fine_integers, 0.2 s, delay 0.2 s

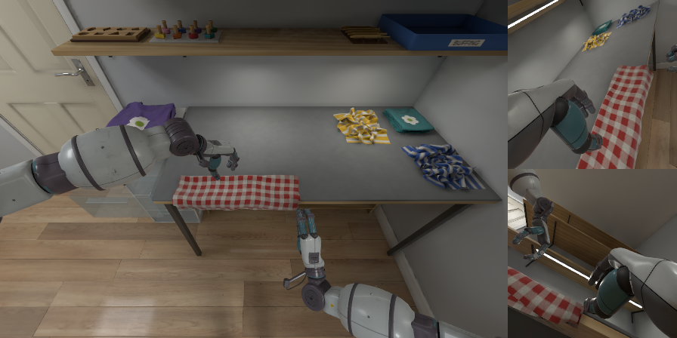R 517 -173 816, 99 8 -7, 7 0 100, 31, tips 21 32 153, 30 83 155, 6 84 155. L 665 112 909, -1 0 -100, -73 68 1, 50, tips 21 -23 153, 30 -93 155, 6 -93 154. Base. Head 0 49. Camera 162 0 1494, 66 0 -75, 0 -100 0
51683,-17325,81564,12236,13183,12335,3071,2130,3244,15318,2994,8335,15484,598,8376,15492,66506,11230,90866,12482,-28716,-134,5028,2133,-2260,15286,2987,-9307,15450,580,-9347,15446,0,0,0,-7,8515

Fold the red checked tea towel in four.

51693,-17353,81505,12235,13200,12341,3058,2125,3256,15318,2997,8327,15486,602,8368,15496,68292,3793,91210,8776,-30000,17,5053,2149,-2243,15286,2986,-9317,15479,583,-9359,15476,0,-8,-3,-30,8515
